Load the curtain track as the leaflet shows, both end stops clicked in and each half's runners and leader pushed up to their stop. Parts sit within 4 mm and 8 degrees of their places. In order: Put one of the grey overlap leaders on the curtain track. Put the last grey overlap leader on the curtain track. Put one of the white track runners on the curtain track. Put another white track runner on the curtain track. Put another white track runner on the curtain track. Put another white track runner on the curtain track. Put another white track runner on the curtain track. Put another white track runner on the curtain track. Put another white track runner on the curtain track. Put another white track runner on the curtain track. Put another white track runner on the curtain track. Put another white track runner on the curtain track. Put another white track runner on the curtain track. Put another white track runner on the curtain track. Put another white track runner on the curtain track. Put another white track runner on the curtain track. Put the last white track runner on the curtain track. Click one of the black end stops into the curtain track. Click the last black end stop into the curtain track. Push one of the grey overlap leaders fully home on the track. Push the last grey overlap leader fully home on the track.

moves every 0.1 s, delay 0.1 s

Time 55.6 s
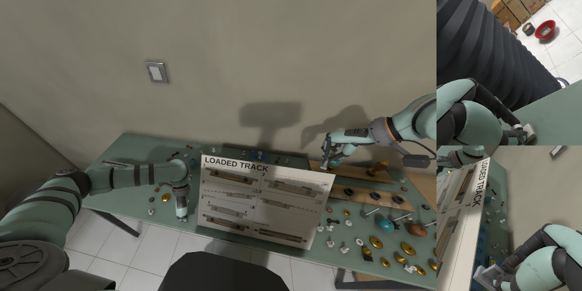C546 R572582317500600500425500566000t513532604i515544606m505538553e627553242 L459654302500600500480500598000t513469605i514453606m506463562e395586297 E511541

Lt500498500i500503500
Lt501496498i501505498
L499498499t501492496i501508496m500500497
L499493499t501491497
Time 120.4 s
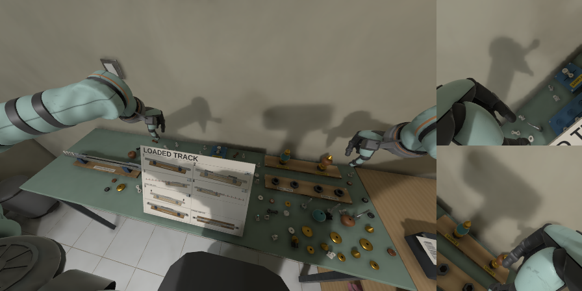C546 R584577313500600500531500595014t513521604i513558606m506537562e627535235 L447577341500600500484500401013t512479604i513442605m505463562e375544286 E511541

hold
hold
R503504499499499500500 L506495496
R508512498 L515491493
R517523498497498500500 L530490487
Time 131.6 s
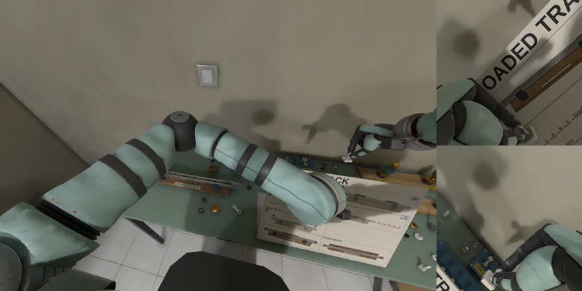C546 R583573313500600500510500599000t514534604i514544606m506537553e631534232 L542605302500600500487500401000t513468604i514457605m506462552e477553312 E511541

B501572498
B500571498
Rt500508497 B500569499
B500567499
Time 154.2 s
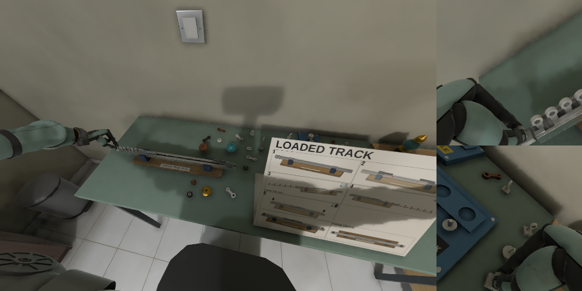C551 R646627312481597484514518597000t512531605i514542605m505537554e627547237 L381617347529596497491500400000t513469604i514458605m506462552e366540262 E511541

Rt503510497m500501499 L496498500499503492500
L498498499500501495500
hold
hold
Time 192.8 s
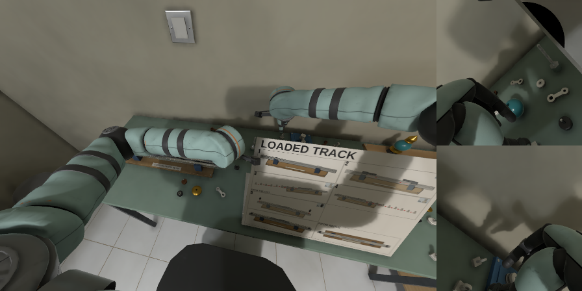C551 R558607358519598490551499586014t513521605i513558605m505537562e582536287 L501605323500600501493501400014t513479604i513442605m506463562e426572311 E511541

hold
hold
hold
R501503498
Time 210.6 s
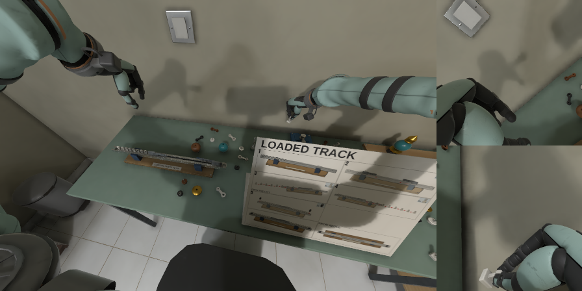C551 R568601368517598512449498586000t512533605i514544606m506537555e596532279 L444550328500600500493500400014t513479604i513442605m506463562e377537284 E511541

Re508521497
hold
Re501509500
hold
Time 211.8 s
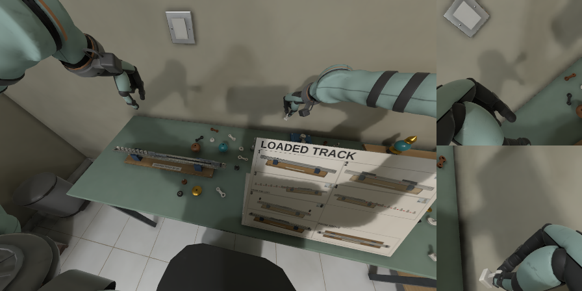C551 R556588360515598512458496590000t513534605i514544606m506537555e599525274 L444551328500600500493500400014t513479604i513442605m506463562e377537284 E511541

R452467463500512503500
R451479463500512503500e478472503
R452489464500511503500e474476506
R452496463500511504500e471480508
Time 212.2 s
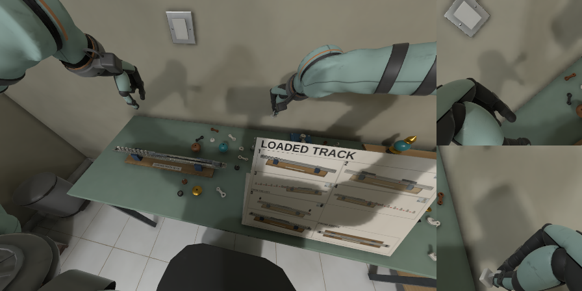C551 R538576346513599510472494596000t513534605i514544606m506538553e594514273 L444550328500600500493500400014t513479604i513442605m506463562e377537284 E511541

R452498463500511504500
R453500464499512503500
R457505467499512503500
R463513471500511503500
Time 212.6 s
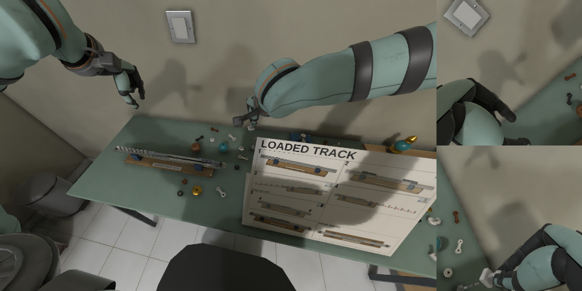C551 R516575331510599509489493599000t513534605i514544606m506538553e579505277 L444550328500600500493500400014t513479604i513442605m506463562e377537284 E511541

R475528480500511504500
R486541488500511504500
R495552494500511503500
R499558497499511503500
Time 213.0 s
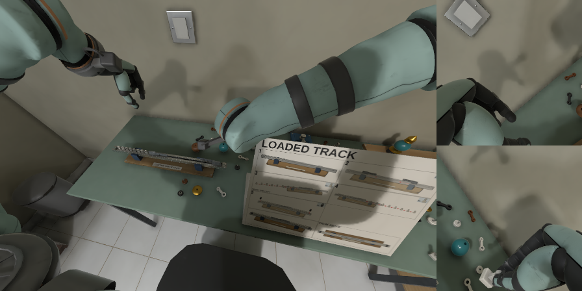C551 R504590322507599507508492599000t513534605i514544606m506538553e560510285 L444550328500600500493500400014t513479604i513442605m506463562e378537284 E511541

R501554499500510503500
R501546499500509502500
R501531498500506502500
R501518498500504501500
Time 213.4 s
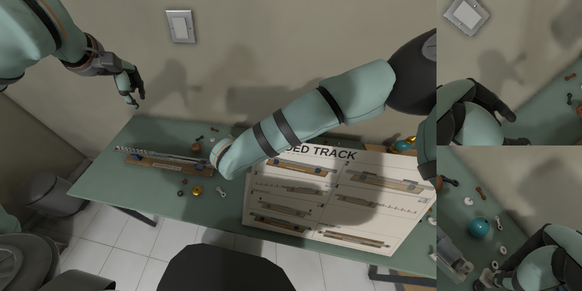C551 R504613321505600505523494597000t513534605i514544606m506538553e554523290 L444550328500600500493500400014t513479604i513442605m506463562e378536284 E511541

R501508499
hold
hold
hold
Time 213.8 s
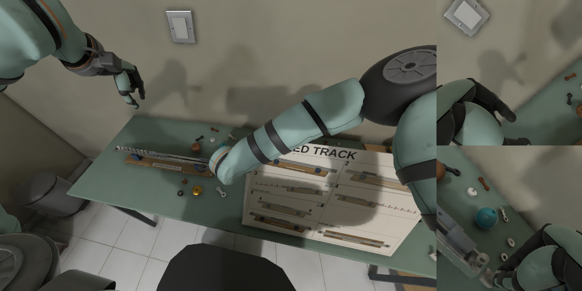C551 R504617321504600505525494597000t513534605i514544606m506538553e553525291 L444550328500600500493500400014t513479604i513442605m506463562e378536284 E511541

hold
hold
R502498499
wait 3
R500498500497503503500
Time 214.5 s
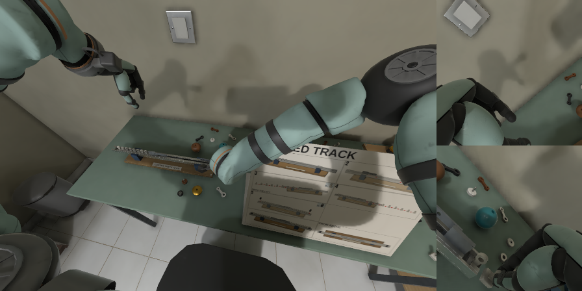C551 R504616321504600505525494597000t513534605i514544606m506538553e553525291 L444550328500600500493500400014t513479604i513442605m506463562e378537284 E511541

R499498501494506506500
R499499501495504504500
hold
R500498499
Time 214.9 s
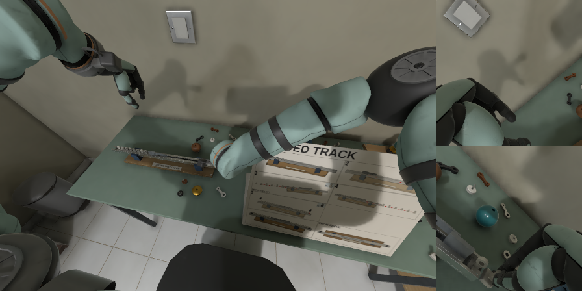C551 R504616322499600499531501595000t513534605i514544606m506538553e555526291 L444550328500600500493500400014t513479604i513442605m506463562e378537284 E511541

R499498498
R498498499
R498498499
R497499500
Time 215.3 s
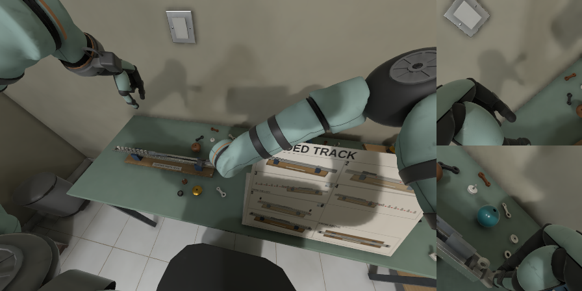C551 R503616322499600499531502595000t513534605i514544606m506538553e554526291 L444550328500600500493500400014t513479604i513442605m506463562e378537284 E511541

R495499500
hold
Rt502509497i501494498
Rt502507498i501496499m500499501
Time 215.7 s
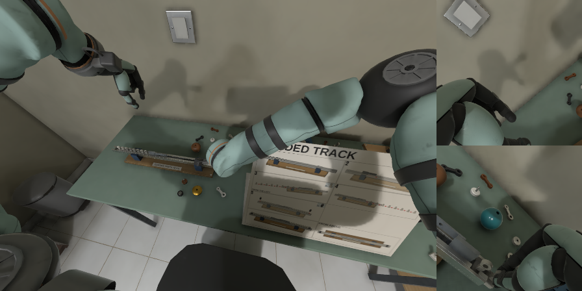C551 R501616322499600498531502595000t513534605i514544606m506538553e553526291 L444550328500600500493500400014t513479604i513442605m506463562e378537284 E511541

Rm500499503
hold
R499498500500501500500i501494498
R497498500
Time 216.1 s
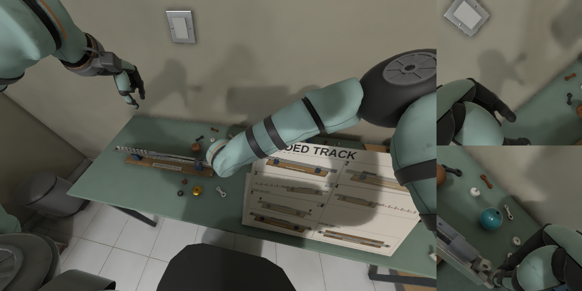C551 R501616322499600499531502595000t513534605i514545606m506537556e553526291 L444550328500600500493500400014t513479604i513442605m506463562e378537284 E511541

R495498500
R493498500
R494498500
R496498500
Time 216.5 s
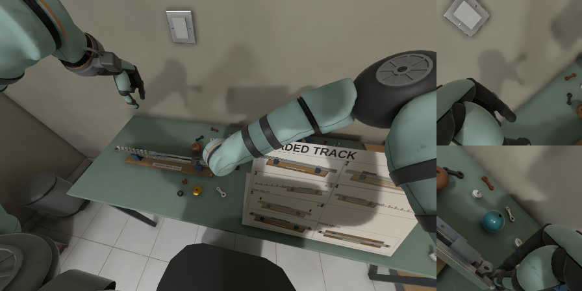C551 R499616323499600498531502595000t513534605i514545606m506537556e551527291 L444550328500600500493500400014t513479604i513442605m506463562e378537284 E511541

hold
hold
R501498499500500501500
hold
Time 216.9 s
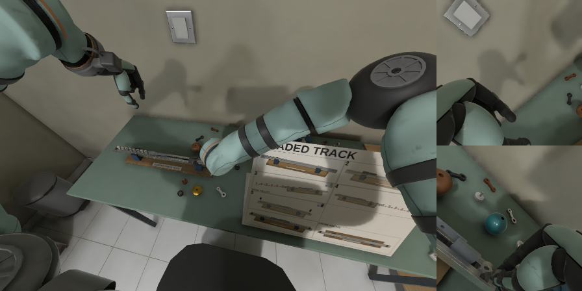C551 R498616323499600498531502595000t513534605i514545606m506537556e550527291 L444550328500600500493500400014t513479604i513442605m506463562e378536284 E511541

Rt501505499i500496499m500500501
Rt500502500i500499500
Rt500499500i500501500m500500499
Rt500499500m500500499
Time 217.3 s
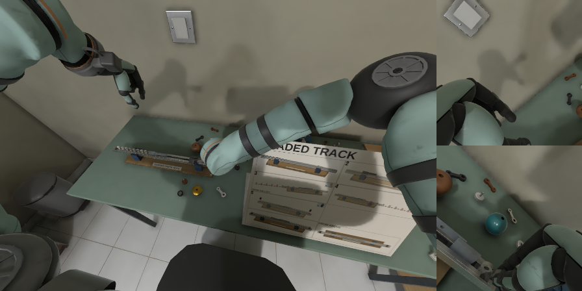C551 R498616323499600498531502595000t513534605i514546606m506537557e550527291 L444550328500600500493500400014t513479604i513442605m506463562e378536284 E511541

Rt500498500i500502500
Rt501498499i500504500
Rt500495499i499508500m500500501
Rt500490498i498515498m500500504
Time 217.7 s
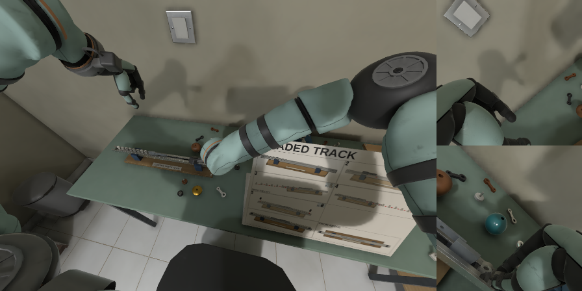C551 R498616323499600498531502595000t513531606i514545606m506537556e550527291 L444550328500600500493500400014t513479604i513442605m506463562e378537284 E511541

Rt500490499i499512498m500500505
Rt500493500
Rt500497500i500502500m500500503
Ri500500501
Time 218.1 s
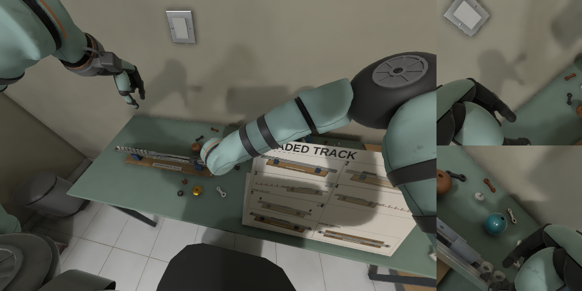C551 R498616323499600498531502595014t513521604i513558604m506537560e550527291 L444550328500600500493500400014t513479604i513442605m506463562e378537284 E511541

R501497499
R501492499
R501484499
R507470499
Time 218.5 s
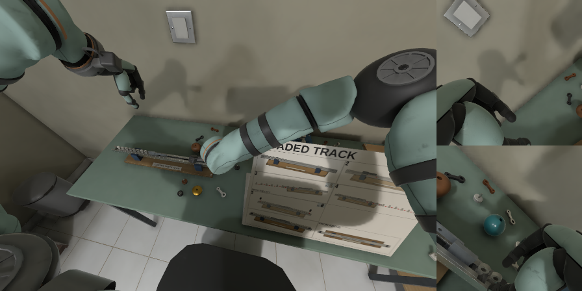C551 R498613323498600498531502595014t513521604i513558605m506537562e551525291 L444550328500600500493500400014t513479604i513442605m506463562e378536284 E511541

R515456499501498499500
R528445501501496499500
R540439502500494498500
R551437503500493498500
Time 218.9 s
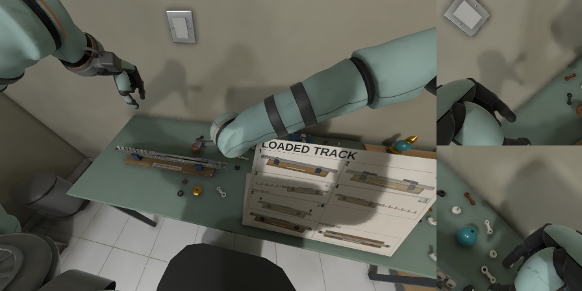C551 R509591324500600500526500597014t513521604i513558605m506537562e566510284 L444550328500600500493500400014t513479604i513442605m506463562e378537284 E511541

R557435504501492498500
R560435504501492497500
R560436504501492497500
R559442504501491497500
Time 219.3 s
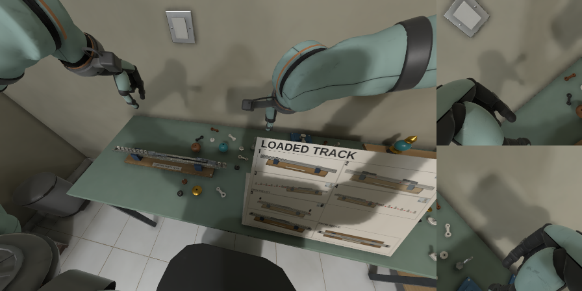C551 R531566326503600501516498599014t513521604i513558605m506537562e587502270 L444550328500600500493500400014t513479604i513442605m506463562e377537284 E511541

R560451504500492497500
R560465504500492497500
R559480504501492497500
R560497504501492496500e526517474
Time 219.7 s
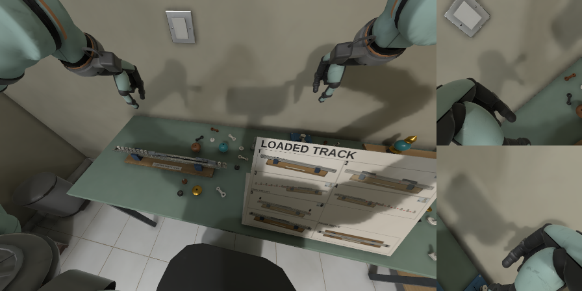C551 R557548328506600503502497600014t513521604i513558605m506537562e606503253 L444550328500600500493500400014t513479604i513442605m506463562e377537284 E511541

R559512504500492496500
R558528504500492497500
R559542504501491497500
R559554504501491497500
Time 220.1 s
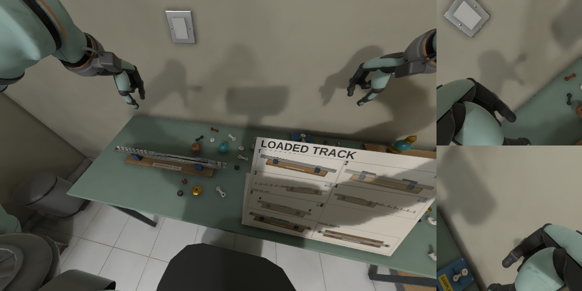C551 R583556331509599504490497599014t513521604i513558605m506537562e617513242 L444550328500600500493500400014t513479604i513442605m506463562e377537284 E511541

R558561504501492496500
R558564504500492496500
R558565503500491497500e506523503
R558564504501492497500
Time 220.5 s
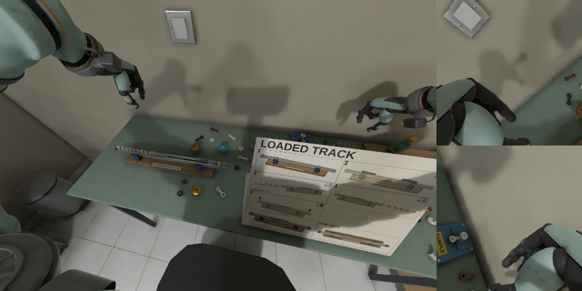C551 R612588333513599506475497597014t513521604i513558605m506537562e623527237 L444550328500600500493500400014t513479604i513442605m506463562e377537284 E511541

R557562504501492496500
R552557504500493496500
R543549503500494497500
R530535502501495498500
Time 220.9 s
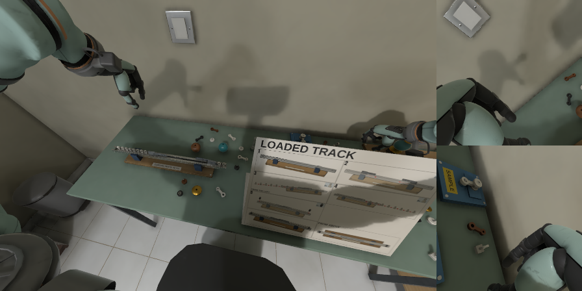C551 R635613335517598508465499594014t513521604i513558605m506537562e624543244 L444550328500600500493500400014t513479604i513442605m506463562e377537284 E511541

R517520501501497499500
R506508501
hold
hold
